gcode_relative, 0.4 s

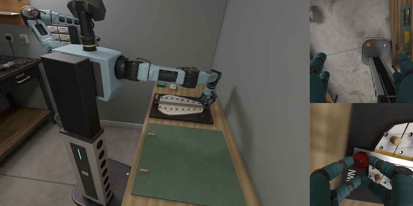R 457 -609 59, 7 5 -100, -47 88 1, 20, tips 18 -19 131, 19 18 131, -19 5 127, -19 -6 127. L 342 227 293, 0 0 -100, 0 -100 0, 112, tips 19 66 131, 19 -66 131, -19 -66 131, -19 66 131. Base. Camera -622 -590 678, 80 27 -54, 35 -93 5

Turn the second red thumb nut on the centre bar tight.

T1 G91 G1 X-1.6 Y-14.8 Z-0.2 A0.0 B0.2 C-49.3 S5.6
T2 G91 G1 X0.2 Y-0.3 Z0.0
